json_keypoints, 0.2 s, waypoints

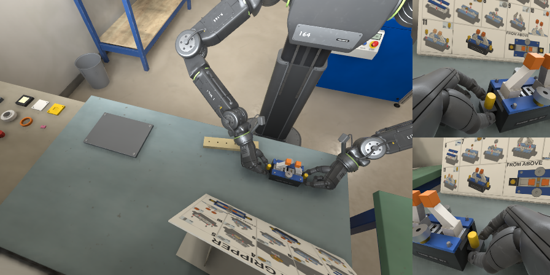R 508 -71 18, -2 76 -65, 100 2 0, 6, tips 13 26 104, 13 53 105, 5 37 54, -8 34 50, -18 33 45. L 505 55 17, 2 -77 -64, -100 -3 0, 6, tips 14 -27 104, 19 -54 105, 6 -37 54, -8 -34 48, -18 -35 44. Base. Camera 855 -166 677, -52 -18 -84, -30 95 -1
{"right": {"points": [509.6, -162.6, 95.4, 494.7, -71.4, 17.7, 520.9, -70.8, 17.8], "thumb": [12.6, 26.0, 104.0], "index": [13.0, 52.7, 105.1], "middle": [5.4, 37.0, 54.3], "ring": [-8.5, 33.7, 49.6], "little": [-17.7, 33.1, 44.9]}, "left": {"points": [502.9, 147.0, 94.6, 492.6, 54.8, 17.5, 518.2, 55.5, 17.5], "thumb": [14.5, -27.2, 104.4], "index": [19.2, -53.8, 105.5], "middle": [5.6, -37.0, 53.7], "ring": [-7.9, -34.4, 48.2], "little": [-18.1, -34.7, 43.6]}, "base": [0.0, 0.0, 0.000]}

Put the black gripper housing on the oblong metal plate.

{"right": {"points": [509.8, -162.5, 100.7, 497.9, -71.2, 23.1, 517.9, -70.8, 23.1], "thumb": [14.9, 47.7, 95.4], "index": [16.9, 31.7, 96.4], "middle": [5.3, 37.5, 53.2], "ring": [-8.4, 34.7, 47.8], "little": [-17.7, 34.1, 43.1]}, "left": {"points": [502.6, 146.7, 101.0, 494.9, 54.5, 23.9, 514.9, 55.0, 24.0], "thumb": [17.1, -48.2, 96.3], "index": [16.9, -32.0, 96.2], "middle": [5.7, -37.5, 53.4], "ring": [-7.9, -34.8, 47.3], "little": [-17.8, -34.3, 43.9]}, "base": [0.0, -0.1, 0.000]}
